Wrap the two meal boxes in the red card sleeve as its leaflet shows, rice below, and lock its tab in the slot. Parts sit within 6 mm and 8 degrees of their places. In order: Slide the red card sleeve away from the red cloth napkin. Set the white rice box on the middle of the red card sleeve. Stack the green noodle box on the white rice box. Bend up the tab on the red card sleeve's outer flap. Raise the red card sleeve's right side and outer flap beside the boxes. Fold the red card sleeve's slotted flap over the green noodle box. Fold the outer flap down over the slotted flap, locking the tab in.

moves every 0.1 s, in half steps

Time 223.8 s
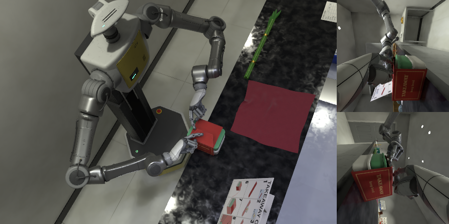C562 R482838370588547496530451582000t527585602i531620631m505544571r489541563e346811338 L490837408545557432567528568000t527415602i531382631m505456570r489460563e509824540

Ri500498501
hold
R501500504
R502500506
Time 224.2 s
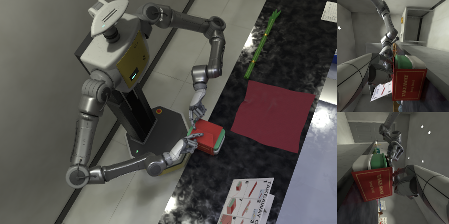C562 R482838371588547496530451582000t527585602i531619631m505544571r489541563e346811338 L491837408545557432567528568000t527415602i531382631m505456570r489460563e509824540

hold
Ri501498501
hold
hold
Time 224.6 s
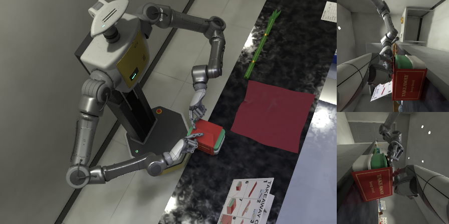C562 R482838371588547496530451582000t527585602i532618631m505544571r489541563e347811338 L491837408545557432567528568000t527415602i531381631m505456570r489460563e509824540

R497498500 L497500503
R496498498i500499500
R496498498 L498498501
R498498501
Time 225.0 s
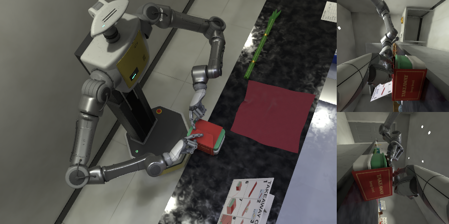C562 R481838370588547496530451582000t527585602i531618631m505544571r489541563e346811338 L490837407545557432567528568000t527415602i531382631m505456570r489460563e509824540

Ri500499500
hold
hold
R501496502492496499500
R503492497484492500500
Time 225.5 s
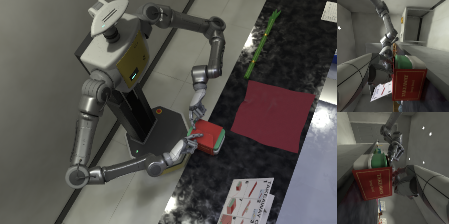C562 R482838370588547496529453583000t527585602i531618631m505544571r489541563e347810338 L490837407545557432567528568000t527415602i531382631m505456570r489460563e509824540

R504492499480490501500i499500500
R506492501480490501500i499500500
R508490504477488501500i500500501
R508488504473486502500i501500500
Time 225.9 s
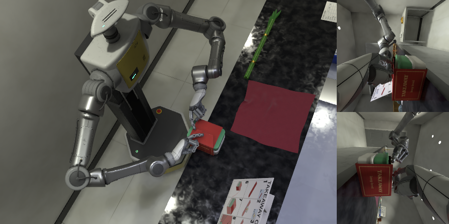C562 R484836370589546496521469593000t527585602i530619631m505544571r489541563e351800333 L490837407545557432567528568000t527415602i531381631m505456570r489460563e509824540

R508490504473486502500
R507492502478488502500i501499500
R504494502487492503500
hold
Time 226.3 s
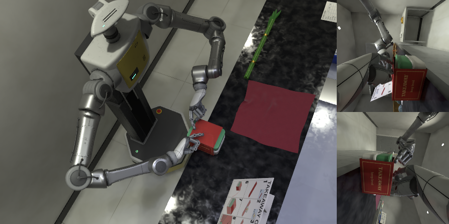C562 R485835370588547496514481597000t527585602i530620630m505544571r489541563e357790330 L490837407545557432567528568000t527415602i531381631m505456570r489460563e509824540

Ri502497501
hold
R498498504 L497496503
R498488504i502497501 L497488503
R496476501i502497501 L501476504
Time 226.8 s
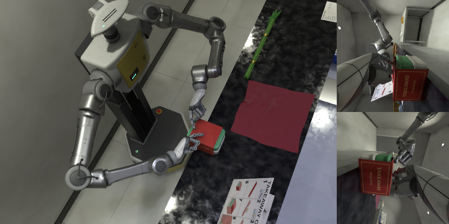C562 R485833369588547496515481597000t527585602i532618631m505544571r489541563e357789329 L490835407545557432567528568000t527415602i531382631m505456570r489460563e509824540

R486464496 L507464512
R470456489500500503500i499501500 L518458524502500499500e523456518
R445464475501500504500 L536462546e524440545
R426478465502500506500 L553474563502498496500e521432569
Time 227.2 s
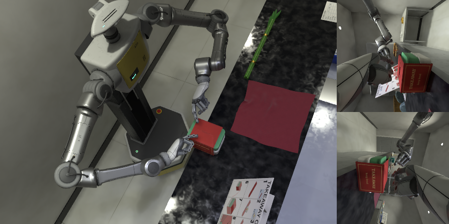C562 R476826365587549496515481597000t527585602i531618631m505544571r489541563e350779330 L496828414546558432568527569000t527415602i531382631m505456570r489460563e513816545

R415486461504500507500e443424516 L559482571502496496500e514428577
R416488458504500507500e450414521 L562484571502496496500e509422576
R416488458504500507500 L562486571503498495500
R419488459504502507500 L562486568505498496500
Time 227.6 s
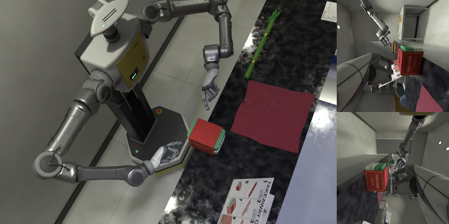C562 R458824355584554497516479596000t527585602i531618631m505544571r489541563e339760335 L510824429549558435567523571000t527415602i531382631m505456570r489460563e515800562

R431490464501502507500 L552486556
R448492475501500504500 L537490542500498497500
R471496487 L522496523e493490519
hold
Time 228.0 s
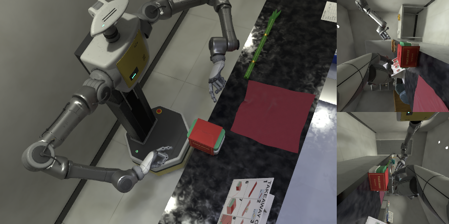C562 R449822351582557498517479596000t527585602i531618631m505544571r489541563e336747339 L517822437551557436567522571000t527415602i531382631m505456570r489460563e513791571

L498500501
hold
R497498503
hold
